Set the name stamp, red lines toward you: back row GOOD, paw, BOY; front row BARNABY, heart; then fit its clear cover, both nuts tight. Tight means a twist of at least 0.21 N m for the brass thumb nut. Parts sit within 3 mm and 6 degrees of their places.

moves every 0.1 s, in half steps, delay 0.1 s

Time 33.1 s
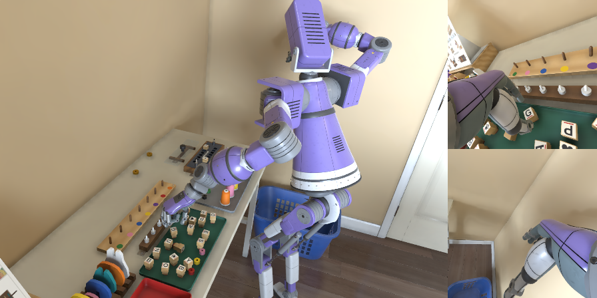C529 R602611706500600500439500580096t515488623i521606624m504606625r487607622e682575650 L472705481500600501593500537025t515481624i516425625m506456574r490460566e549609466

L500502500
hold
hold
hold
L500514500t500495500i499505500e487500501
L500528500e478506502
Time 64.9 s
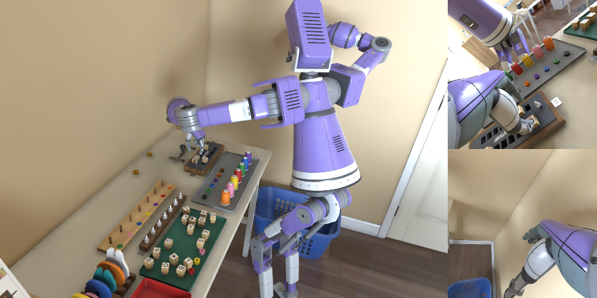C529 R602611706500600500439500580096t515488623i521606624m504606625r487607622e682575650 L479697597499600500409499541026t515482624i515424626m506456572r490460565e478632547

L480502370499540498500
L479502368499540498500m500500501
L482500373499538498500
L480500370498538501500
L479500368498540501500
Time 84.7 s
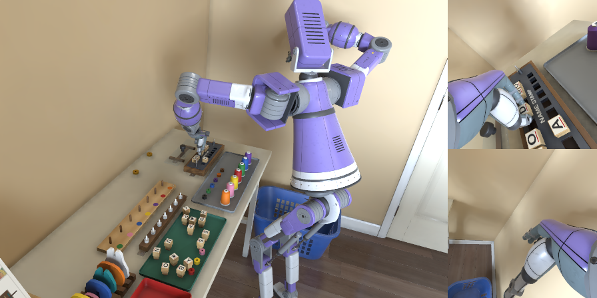C529 R602611706500600500439500580096t515488623i521606624m504606625r487607622e682575650 L486710622500600500470500405008t516470624i516439625m507455562r490457555e475605553

L500504500
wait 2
Lt502488496i502512496
Lt500496499i500504499
Lt500501500i500499500
Lt500501500i500499500
L500500500t500502500i500498500
L500496500t500502500i500498500
L500486500t500506500i500492500m500500502r500501502
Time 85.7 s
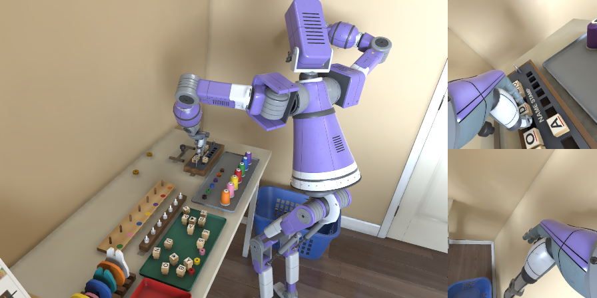C529 R602611706500600500439500580096t515488623i521606624m504606625r487607622e682575650 L486711621500600500470500405012t516473624i516437626m507455562r490457555e475606553

L501470497500498500500t500509500i500489500m500501505r500502506
L499442479500492500500t500507500m500501506r500503507
L496422454500486500500m499500506r500502507
L491442415500476500500m499500506r500501505
L488480386500466500500m500501505
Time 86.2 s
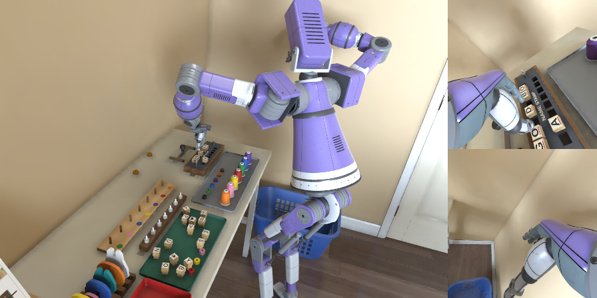C529 R602611706500600500439500580096t515488623i521606624m504606625r487607622e682575650 L485698615500600500476500403026t515481624i516426626m506456570r490460563e476595547

L486500368500462500500
L489502369500462500500r500500501
L492502381497464499500m500500501
L494502396497470499500e535488414
L491500403498472501500e538488424
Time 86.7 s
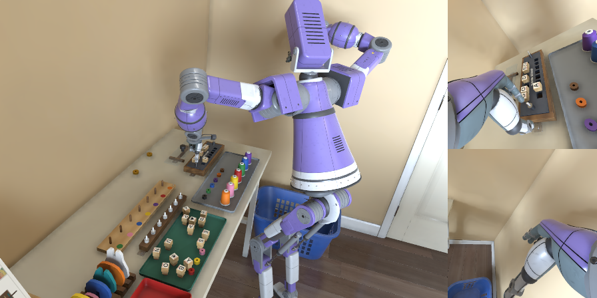C529 R602611706500600500439500580096t515488623i521606624m504606625r487607622e682575650 L482697584500600501509501400026t515482624i516425626m506457574r490460566e482590517

L490500406498472501500
L490502406497472499500
L491502403497472499500
L491500398498472501500
L490500394500470500500
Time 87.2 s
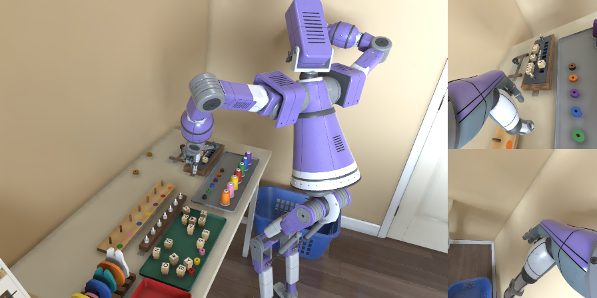C529 R602611706500600500439500580096t515488623i521606624m504606625r487607622e682575650 L480697560500600500533501406026t516482624i516425626m506457574r490460566e494588498

L490500382499466498500
L488502372499462498500
L490502366497462499500
L490502366500462500500
L489502369500460500500
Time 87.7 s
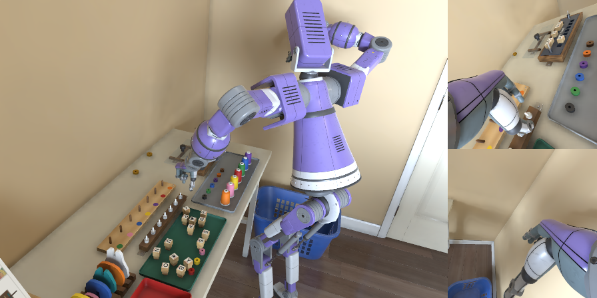C529 R602611706500600500439500580096t515488623i521606624m504606625r487607622e682575650 L478697528500600500561500421026t516482624i516425626m506457574r490460566e517589478

L490502366500460500500
L489500369499462498500
L487500370499462498500
L486500368498460501500e563526488
L486500368498460501500e553528491
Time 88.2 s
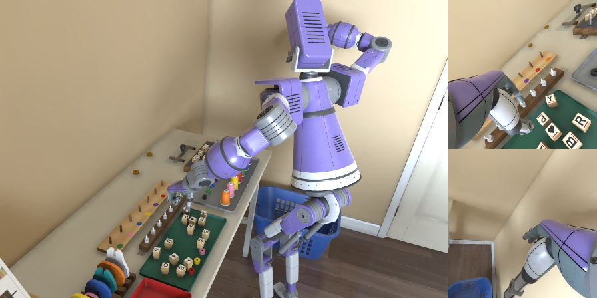C529 R602611706500600500439500580096t515488623i521606624m504606625r487607622e682575650 L475697494500600501585500447026t516482624i516425626m506457574r490460566e543596468

L488500367498462501500
L487498370500462500500
L488500372500462500500
L488500372498462501500
L490510382497464499500
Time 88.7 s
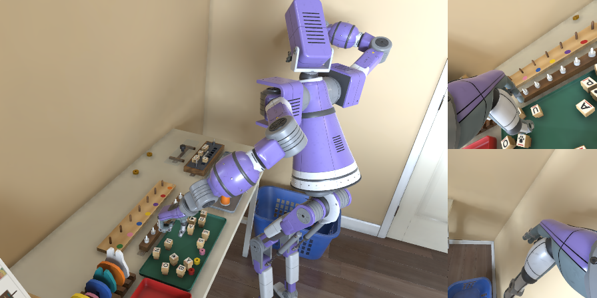C529 R602611706500600500439500580096t515488623i521606624m504606625r487607622e682575650 L472697460500600501598500479026t516482624i516425626m506457574r490460566e552604466

L490522406497470499500
L490536433498480501500
L494544459498488501500
L496532481
L499514494
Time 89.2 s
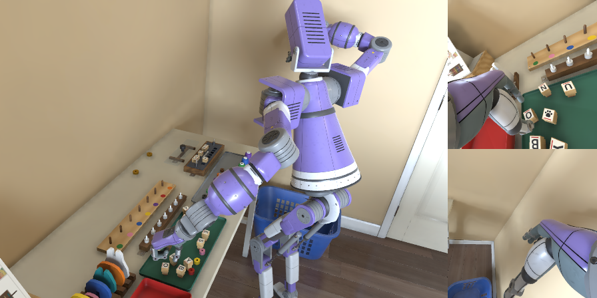C529 R602611706500600500439500580096t515488623i521606624m504606625r487607622e682575650 L471705440500600501600500499026t516482624i516425626m506457574r490460566e548614466

L500502500
hold
L500502500t499498500i499502500
L500512500t499495500i499506500
L500524500
L500530500t500495500i500506500
